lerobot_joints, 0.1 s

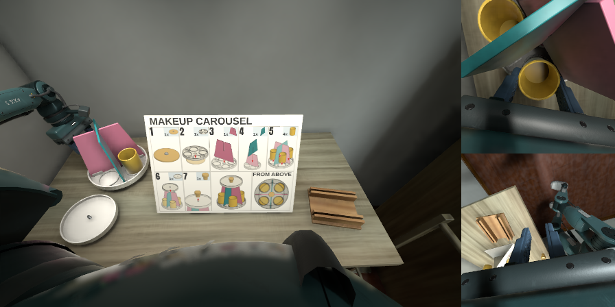R joints 103 93 -101 119 -75 89 -79, 317 -377 241, -7 25 -97, -97 -25 0, 25. L joints 65 74 -87 47 -66 77 -117, 392 620 94, 3 -26 -96, -99 -11 0, 57. Torso joints 461. Base. Head 19 48. Camera 104 26 587, 63 22 -74, 33 -95 0
{"right_j1.pos": 102.9, "right_j2.pos": 93.4, "right_j3.pos": -101.2, "right_j4.pos": 118.9, "right_j5.pos": -75.3, "right_j6.pos": 89.2, "right_j7.pos": -78.8, "right_grip.pos": 23, "left_j1.pos": 65.0, "left_j2.pos": 73.7, "left_j3.pos": -86.7, "left_j4.pos": 46.8, "left_j5.pos": -66.0, "left_j6.pos": 76.8, "left_j7.pos": -116.5, "left_grip.pos": 51, "t1.pos": 461.3, "forward.pos": 0.0, "left.pos": 0.0, "turn_left.pos": 0.0, "pan.pos": 19.0, "tilt.pos": 48.0}

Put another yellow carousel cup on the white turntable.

{"right_j1.pos": 102.9, "right_j2.pos": 93.4, "right_j3.pos": -101.2, "right_j4.pos": 118.9, "right_j5.pos": -75.3, "right_j6.pos": 89.2, "right_j7.pos": -78.8, "right_grip.pos": 23, "left_j1.pos": 64.2, "left_j2.pos": 72.7, "left_j3.pos": -86.7, "left_j4.pos": 45.8, "left_j5.pos": -65.6, "left_j6.pos": 76.3, "left_j7.pos": -116.8, "left_grip.pos": 49, "t1.pos": 461.3, "forward.pos": 0.1, "left.pos": 0.1, "turn_left.pos": 0.0, "pan.pos": 19.1, "tilt.pos": 48.0}
